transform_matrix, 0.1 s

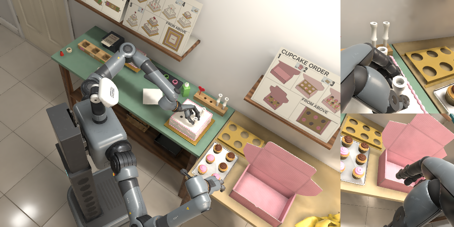R 330 -509 318, 0 0 -100, 100 0 0, 96, tips 17 -13 122, 29 106 123, 6 107 125, -18 107 121. L 582 -79 130, 21 -66 -72, -96 -30 -1, 23, tips 17 -27 124, 25 -66 125, 6 -66 125, -13 -41 66. Base. Camera -193 -824 1632, 36 46 -81, 86 -50 10
right matrix: 0.000 1.000 0.000 0.330 1.000 0.000 0.000 -0.509 0.000 0.000 -1.000 0.318; gripper: 0.096; thumb: 0.017 -0.013 0.122; index: 0.029 0.106 0.123; middle: 0.006 0.107 0.125; ring: -0.018 0.107 0.121
left matrix: 0.205 -0.955 0.213 0.582 -0.695 -0.295 -0.655 -0.079 0.689 -0.014 -0.725 0.130; gripper: 0.023; thumb: 0.017 -0.027 0.124; index: 0.025 -0.066 0.125; middle: 0.006 -0.066 0.125; ring: -0.013 -0.041 0.066
base: 0.000 0.000 0.000

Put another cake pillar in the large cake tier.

left matrix: 0.205 -0.955 0.213 0.580 -0.695 -0.295 -0.655 -0.070 0.689 -0.014 -0.725 0.135; gripper: 0.030; thumb: 0.017 -0.022 0.124; index: 0.026 -0.071 0.125; middle: 0.006 -0.071 0.125; ring: -0.013 -0.040 0.067
